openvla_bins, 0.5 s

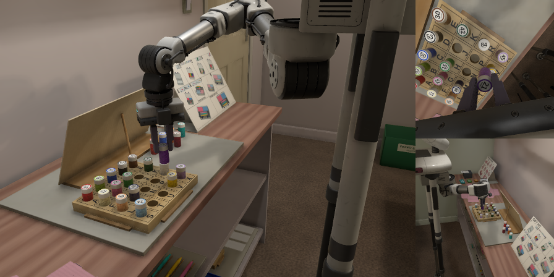R -116 21 917, 2 92 40, 94 -16 31, 25. Base. Camera 525, -1 -92 -39

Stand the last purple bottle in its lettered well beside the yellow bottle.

128 180 110 127 127 129 40 128 128 128
